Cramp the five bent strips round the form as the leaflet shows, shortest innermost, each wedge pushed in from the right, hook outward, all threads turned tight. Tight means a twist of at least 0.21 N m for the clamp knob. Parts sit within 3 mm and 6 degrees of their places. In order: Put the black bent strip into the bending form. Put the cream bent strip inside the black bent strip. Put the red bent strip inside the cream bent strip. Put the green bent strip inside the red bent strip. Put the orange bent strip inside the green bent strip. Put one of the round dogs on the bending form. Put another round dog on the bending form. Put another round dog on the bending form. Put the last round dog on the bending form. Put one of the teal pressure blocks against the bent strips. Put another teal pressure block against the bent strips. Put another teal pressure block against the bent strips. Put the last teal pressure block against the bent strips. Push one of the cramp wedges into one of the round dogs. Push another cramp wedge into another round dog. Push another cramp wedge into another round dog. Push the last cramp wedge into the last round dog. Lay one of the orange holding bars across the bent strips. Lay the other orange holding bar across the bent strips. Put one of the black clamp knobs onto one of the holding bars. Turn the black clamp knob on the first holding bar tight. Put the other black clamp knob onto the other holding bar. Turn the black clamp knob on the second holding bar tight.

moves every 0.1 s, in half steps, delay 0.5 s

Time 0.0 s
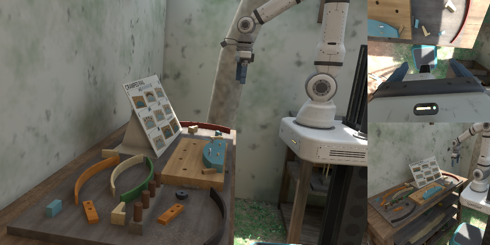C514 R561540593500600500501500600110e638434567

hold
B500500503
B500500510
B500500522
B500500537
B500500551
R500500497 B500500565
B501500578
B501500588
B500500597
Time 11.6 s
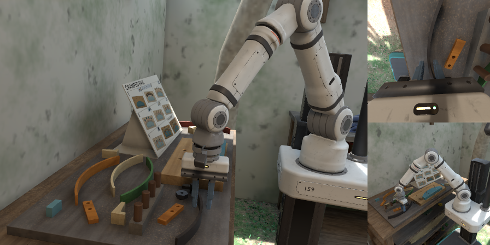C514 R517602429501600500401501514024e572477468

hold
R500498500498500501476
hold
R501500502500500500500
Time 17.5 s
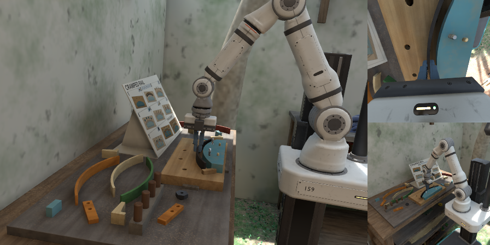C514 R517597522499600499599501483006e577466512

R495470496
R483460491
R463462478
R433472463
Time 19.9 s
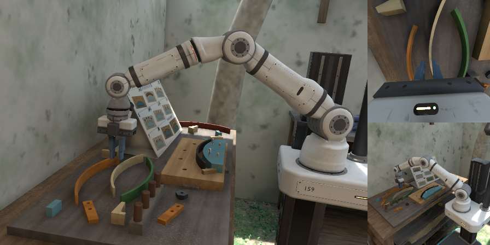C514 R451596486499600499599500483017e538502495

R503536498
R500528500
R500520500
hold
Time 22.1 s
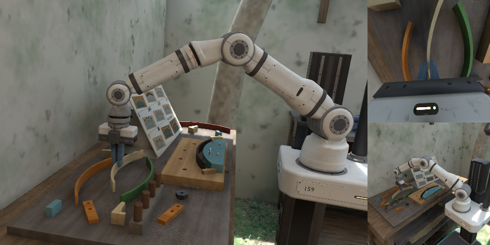C514 R452600485499600499599501484006e538503494

R611492569
R611492569
R609492570
R608496568
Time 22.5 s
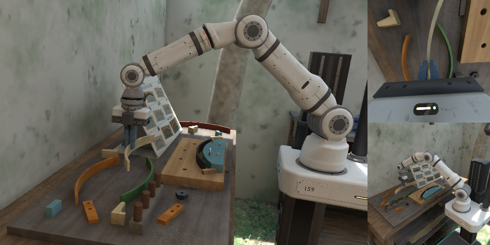C514 R463588492499600499599501484006e548488498

R603500565
R584510554
R561526539
R536536523
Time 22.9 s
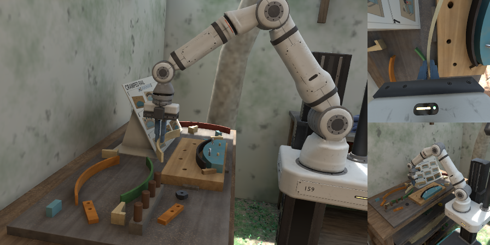C514 R486585506500600499599500483006e564474505

R516536511
R502524503
hold
R500502500
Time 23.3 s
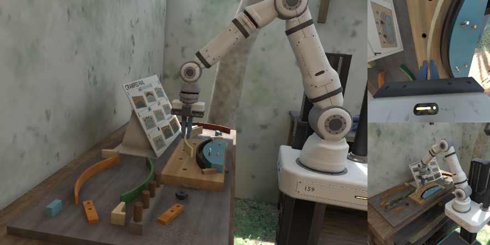C514 R507585520500600499599500483006e578466510

hold
hold
R499512498
R500522497
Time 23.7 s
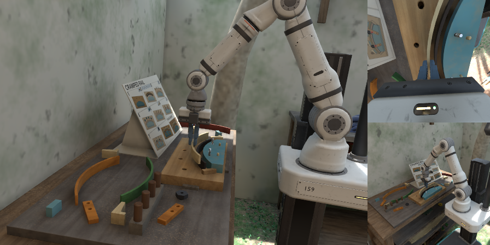C514 R512592523500600500599500483006e577466512

R505526496
R512520496500500503500
R519512495
R522504496500500500500
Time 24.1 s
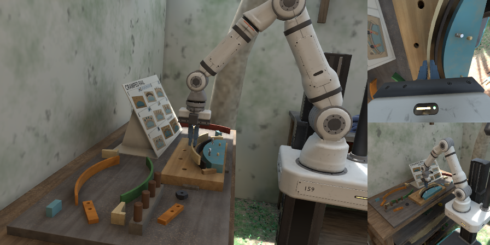C514 R512592523500600500599500483006e577467512

hold
hold
hold
R503502500500500500511
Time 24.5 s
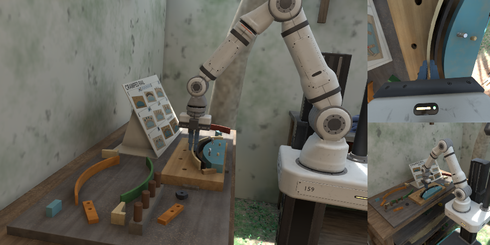C514 R513597522500600500599500483006e574468512

hold
hold
hold
hold
hold
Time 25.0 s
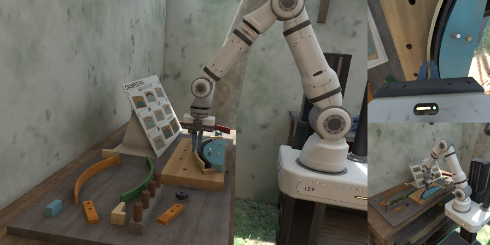C514 R516598522499600499599501483006e576467512

hold
R500500500
hold
R500500500
R497498500
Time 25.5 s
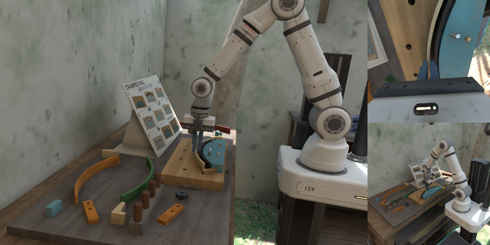C514 R516598522499600499599501483007e576467512

R497484500
R500468503
R503460523500498500500
R507462548500494500500
R509472581500484500500
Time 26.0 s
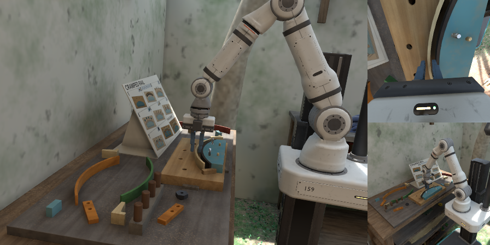C514 R515598522499600499599501483017e576467512

R515482607500472500500
R517492623502458499500
R516496629502450499500
R516500629502448499500
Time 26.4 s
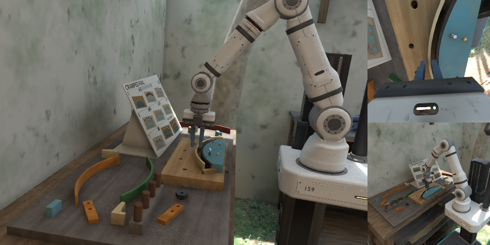C514 R515592524499600499599501484017e579465512

R516500632500448500500
R516500632501446502500
R516500632503446500500
R516502629502446499500
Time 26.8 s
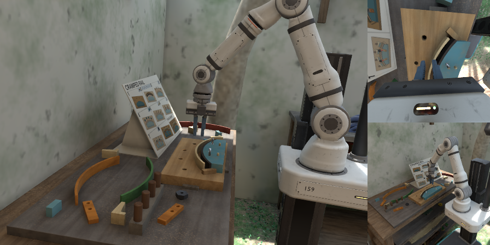C514 R518588545499600499600501503017e582465520

R515502630502446499500
R516502632503446500500
R516502632503446500500
R515502630503448500500
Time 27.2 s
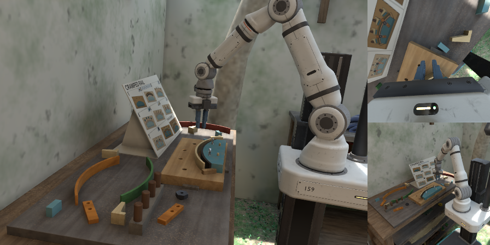C514 R521588572499600499591501541017e581468532

R515504630500448500500
R516506629500450500500
R515512625503454500500
R512520604503468500500
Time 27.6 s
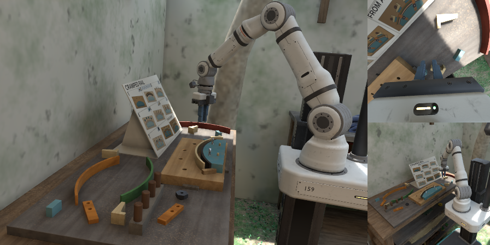C514 R525588600500600499569501573017e580475546

R509528581503480500500
R505532549
R500530520
R498518504500500500500
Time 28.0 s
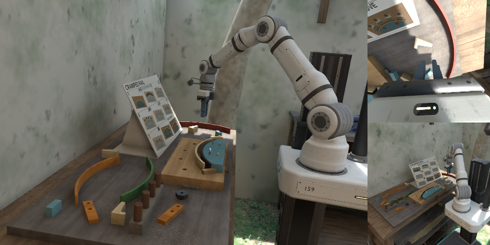C514 R528589628500600499537501593017e579487562

hold
hold
hold
hold
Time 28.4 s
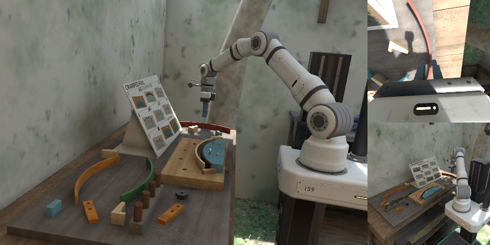C514 R530595646500600500520500598017e578499573

hold
R497514502500500500507
R495528504
R494536502
R496532501
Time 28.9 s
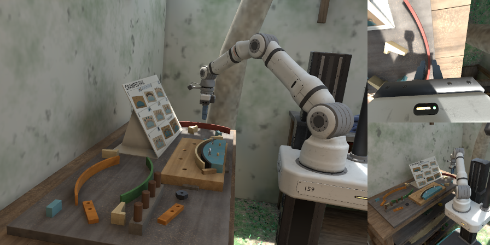C514 R530597646500600500520500598017e577500574

R498528501
R500520500
R502510499
hold
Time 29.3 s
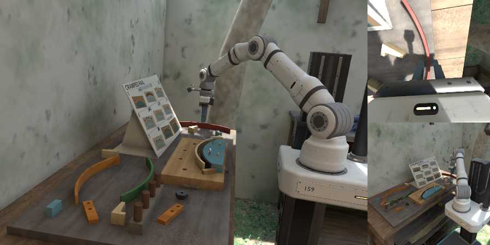C514 R530601647500600499520501598024e577502575

R500500500
hold
R500500500500502500476
hold
